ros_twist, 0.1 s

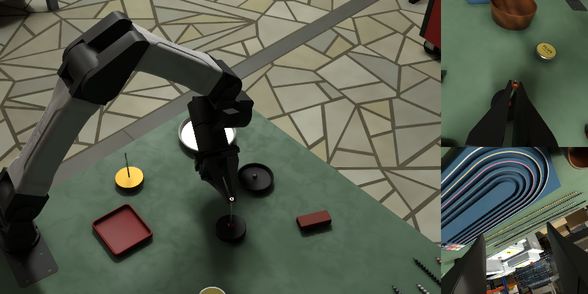R 316 -307 130, 59 3 -81, 22 95 20, 75. L 393 123 87, -25 -84 -47, -96 29 -1, 9. Camera 27 -423 898, 37 58 -72, 85 -53 0

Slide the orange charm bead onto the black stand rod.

right_twist: {linear: {x: 0.000, y: 0.000, z: 0.000}, angular: {x: 0.00, y: 0.00, z: 0.00}}
right_gripper: {position: 0.075}
left_twist: {linear: {x: -0.010, y: 0.002, z: -0.011}, angular: {x: 0.00, y: 0.00, z: 0.00}}
left_gripper: {position: 0.004}
